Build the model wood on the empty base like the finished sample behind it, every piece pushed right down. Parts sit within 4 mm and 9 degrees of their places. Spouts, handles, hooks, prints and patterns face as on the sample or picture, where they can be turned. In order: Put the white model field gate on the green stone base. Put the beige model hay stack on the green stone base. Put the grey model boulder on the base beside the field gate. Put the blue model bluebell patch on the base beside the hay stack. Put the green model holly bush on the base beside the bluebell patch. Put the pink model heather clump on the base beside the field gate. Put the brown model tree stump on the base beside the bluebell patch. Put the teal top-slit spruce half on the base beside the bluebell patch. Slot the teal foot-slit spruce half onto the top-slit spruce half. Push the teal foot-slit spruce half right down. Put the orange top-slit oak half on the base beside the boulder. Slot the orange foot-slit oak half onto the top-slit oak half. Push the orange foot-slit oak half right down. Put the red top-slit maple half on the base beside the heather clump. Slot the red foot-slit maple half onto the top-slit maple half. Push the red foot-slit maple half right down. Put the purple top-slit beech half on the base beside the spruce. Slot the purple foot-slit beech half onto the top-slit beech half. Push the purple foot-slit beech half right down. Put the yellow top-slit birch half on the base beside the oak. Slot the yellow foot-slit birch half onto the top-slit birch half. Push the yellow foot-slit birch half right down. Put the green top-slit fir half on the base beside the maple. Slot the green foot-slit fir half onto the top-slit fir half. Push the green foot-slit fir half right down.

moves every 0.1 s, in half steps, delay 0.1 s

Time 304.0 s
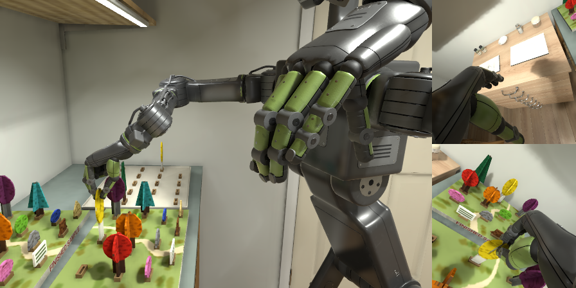C514 R432573420484599498401484497000t515538624i522553626m506553625r490543556l478542551e468518498 L525517316499600500593501537096t515512623i521394624m504394625r487393622l472396602e610508303

R503476503t500496499i501506500m500505499
R504454506t500487500i501516500m500515499r500498504l500498503
R503442517i501514499m500513500l500499503e501468512
R505440533t500492501i501509500m500508501r500498507l501498506
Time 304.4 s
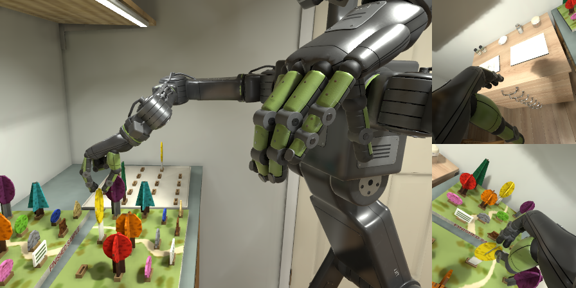C514 R432565421484599498401484497023t515528624i523566626m506566624r490541559l478541553e468514500 L525517316499600500593501537096t515512623i521394624m504394625r487393622l472396602e610508303

R507456565t500498501i500502500m500502501r500500504l500499502
R507470596r500500504l501498503
R509488610i500499500l501499503
R510496612r500500502l501500504e554496602
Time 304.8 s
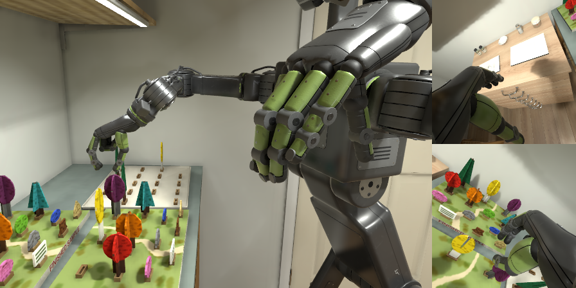C514 R433558439484599498401484497027t515526624i523568626m506568625r490541564l479539557e475512517 L525517316499600500593501537096t515512623i521394624m504394625r487393622l472396602e610509303

R510500612501498498500r500500502l500500502e566494596
R510498612l500500501
R511500611r500499501
R511498611
